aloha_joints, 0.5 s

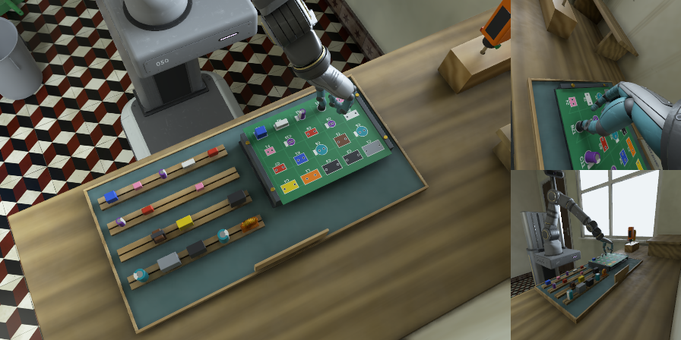R joints -12 15 12 121 31 9 -42, 453 205 65, 0 0 -100, 82 57 0, 12, tips 13 22 104, 13 56 105, 5 36 62. Torso joints 538. Base. Camera 778 -122 796, -34 17 -92, 44 90 1
[-0.204, 0.269, 0.211, 2.111, 0.540, 0.154, -0.728, 0.15, 0.013, 0.022, 0.104, 0.013, 0.056, 0.105, 0.005, 0.036, 0.062, 0.538, 0.000, 0.000, 0.000]

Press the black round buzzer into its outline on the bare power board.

[-0.158, 0.314, 0.262, 2.116, 0.577, 0.110, -0.782, 0.14, 0.013, 0.022, 0.104, 0.013, 0.057, 0.105, 0.005, 0.037, 0.062, 0.537, 0.000, 0.000, 0.000]
